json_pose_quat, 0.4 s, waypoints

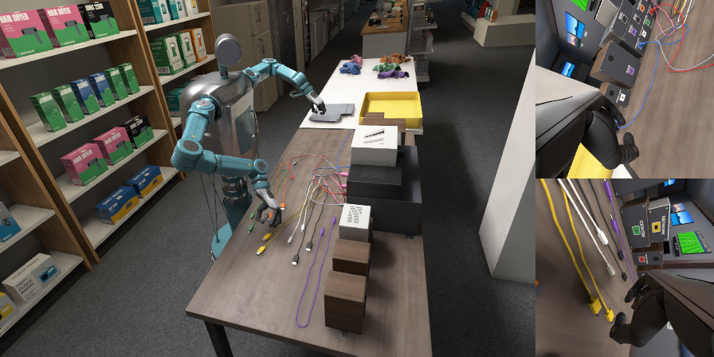R 400 -506 62, -21 -59 -78, 94 -34 0, 12, tips 17 28 107, 18 67 107, 7 43 74. L 429 373 164, 12 24 -96, -89 45 0, 9, tips 18 -30 106, 18 -64 108, 6 -43 74. Base. Camera 800 -1327 830, -34 78 -52, 94 33 -12
{"right": {"position": [0.400, -0.506, 0.062], "rotation": [0.193, 0.771, 0.543, -0.270], "gripper": 0.012, "thumb": [0.017, 0.028, 0.107], "index": [0.018, 0.067, 0.107], "middle": [0.007, 0.043, 0.074]}, "left": {"position": [0.429, 0.373, 0.164], "rotation": [0.118, -0.518, 0.844, 0.073], "gripper": 0.009, "thumb": [0.018, -0.030, 0.106], "index": [0.018, -0.064, 0.108], "middle": [0.006, -0.043, 0.074]}, "base": [0.000, 0.000, 0.000]}

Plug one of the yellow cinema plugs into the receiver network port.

{"right": {"position": [0.399, -0.507, 0.023], "rotation": [0.202, 0.754, 0.566, -0.265], "gripper": 0.014, "thumb": [0.017, 0.026, 0.107], "index": [0.018, 0.068, 0.108]}, "left": {"thumb": [0.018, -0.029, 0.106], "index": [0.018, -0.064, 0.107]}}
